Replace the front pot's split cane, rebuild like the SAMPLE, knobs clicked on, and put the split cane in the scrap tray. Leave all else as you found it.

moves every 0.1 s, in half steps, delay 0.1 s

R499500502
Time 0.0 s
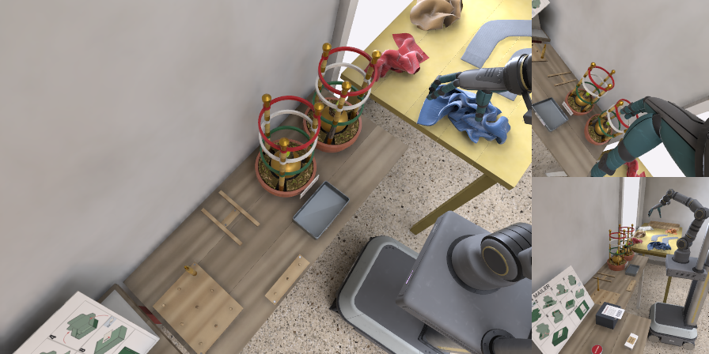C567 R593652350500600500418500557081t513490603i518589604m503590605e639633269

B503503498
B511512492
B522523484
B532533477
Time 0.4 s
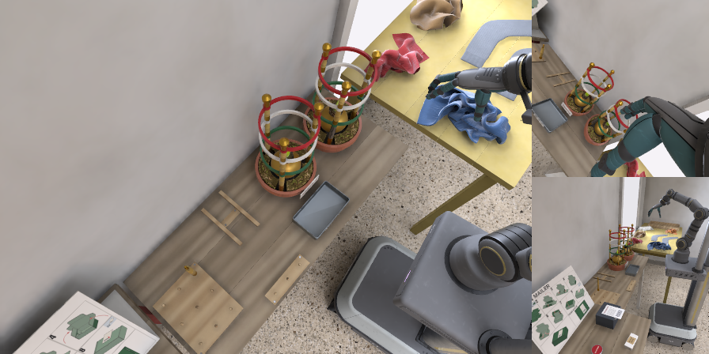C567 R591652351499600500418500558081t513490603i518589604m503590605e636633268

B539539473
B540541472
B538539473
B532533477
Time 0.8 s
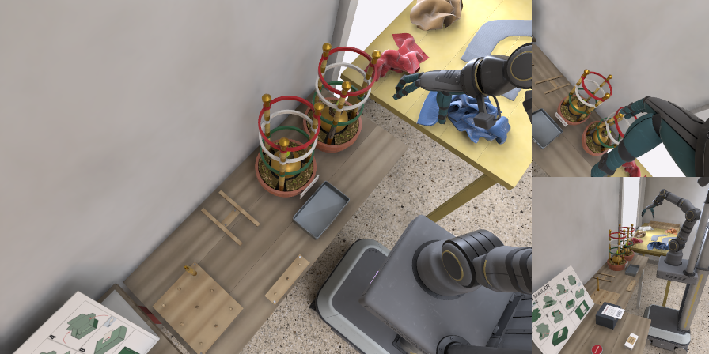C567 R573653350500600500423500564081t513490603i518589604m503590605e615633265

B523523484
B511512492
hold
hold
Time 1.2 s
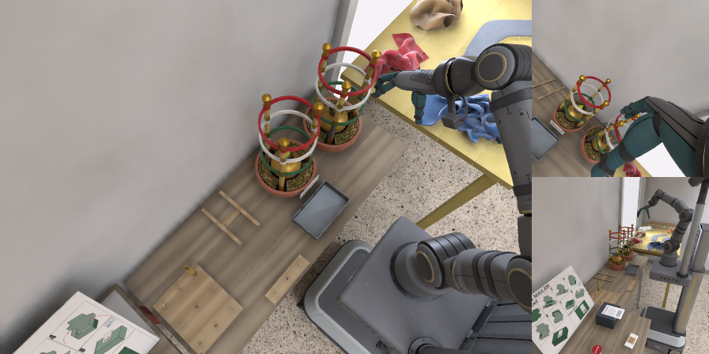C567 R565653351500600500426500567081t513490603i518589604m503590605e600633264

hold
hold
hold
hold
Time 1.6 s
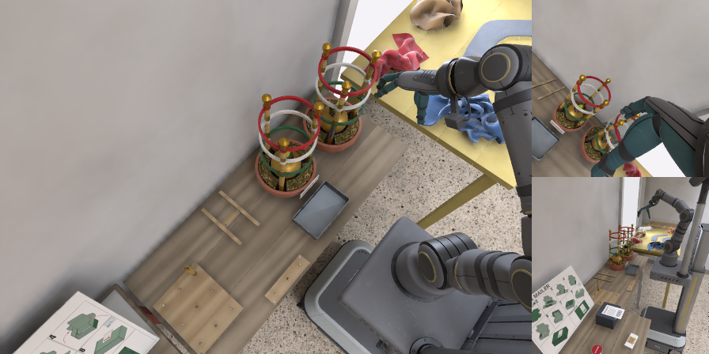C567 R565652351500600500426500567081t513490603i518589604m503590605e601633264

hold
hold
Ri501500500
Ri502500500m501500500
Rm502500500
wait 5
R496502505499500498500
R489506518498502493500
